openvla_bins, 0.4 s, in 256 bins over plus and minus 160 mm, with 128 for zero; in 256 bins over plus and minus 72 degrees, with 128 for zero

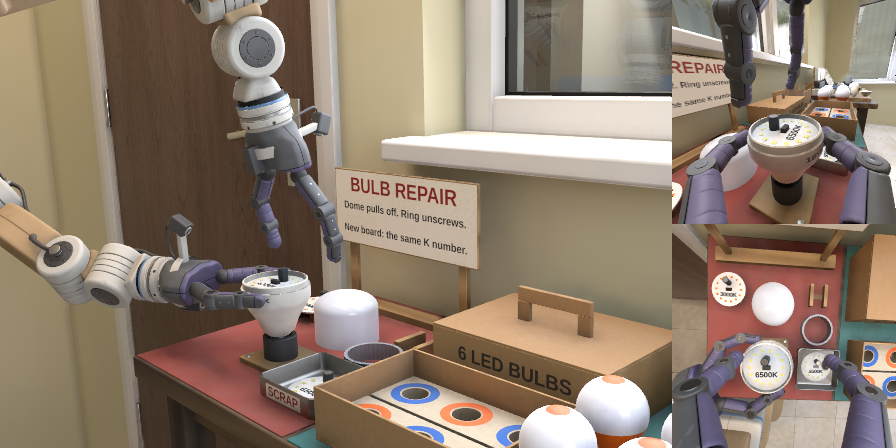R -41 23 918, 23 91 34, 66 11 -74, 94, tips 0 -56 146, 0 55 147. L -77 78 936, 92 4 -39, -39 21 -90, 76, tips 0 48 146, 0 -44 146. Base. Camera 361, -4 -98 -21

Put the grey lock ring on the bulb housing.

182 140 107 115 126 145 188 128 128 128 128 127 128 128 128 128 128 128 128 124 128 128 128 128 128 128 128 128 128
